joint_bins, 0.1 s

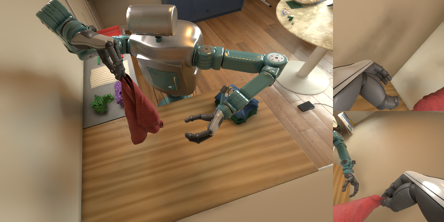R joints 135 4 -54 52 111 -71 -31, 544 89 510, 30 46 -84, -3 88 47, 0, tips 15 38 124, 21 50 126, 4 45 124. L joints 108 99 -88 129 103 -9 75, 525 288 269, 36 -92 -14, -93 -37 0, 44, tips 15 -17 124, 21 -76 125, 4 -76 126. Torso joints 152. Base. Camera 789 379 818, -46 -30 -83, -39 91 -12

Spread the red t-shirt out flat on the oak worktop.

128 128 128 128 128 128 128 0 128 128 128 128 128 128 128 128 128 128 128 128 128 128 128 128 117 128 128 128 128 128 128 128 128 128 128 128 128 128
